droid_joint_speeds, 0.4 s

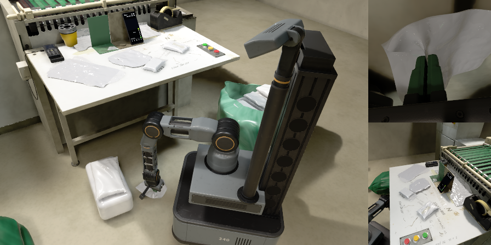R joints 2 85 96 -88 17 11, 395 -69 60, -4 -29 -96, 97 -25 4, 2. Torso joints 23. Camera 118 931 1376, 10 -77 -62, -99 -17 4

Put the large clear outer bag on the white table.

[-0.47, -0.07, 0.21, -0.32, 0.02, 0.52, 1.00, 0.000]
